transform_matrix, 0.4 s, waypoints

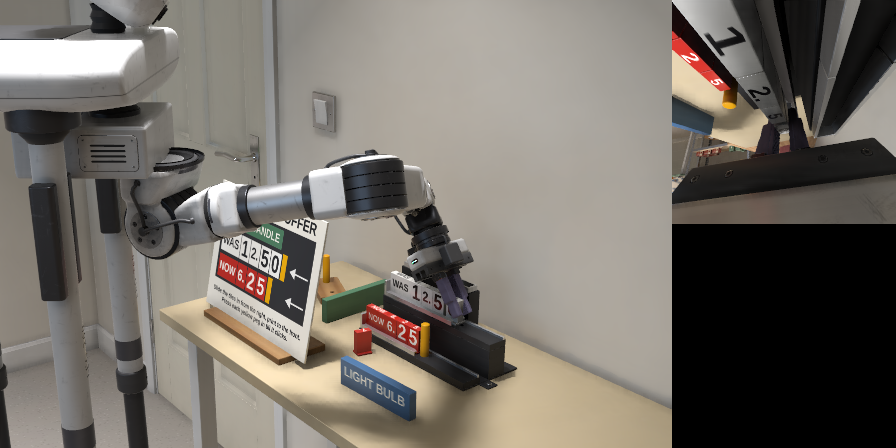R 732 125 99, 37 -46 -81, 78 63 0, 13. Base. Camera 559 -1395 753, -3 95 -31, 100 3 0
matrix: -0.508 0.779 0.367 0.732 0.630 0.627 -0.458 0.125 -0.587 -0.001 -0.810 0.099; gripper: 0.013
base: 0.000 0.000 0.000

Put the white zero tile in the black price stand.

matrix: -0.514 0.773 0.371 0.726 0.626 0.634 -0.454 0.132 -0.587 -0.001 -0.810 0.097; gripper: 0.028
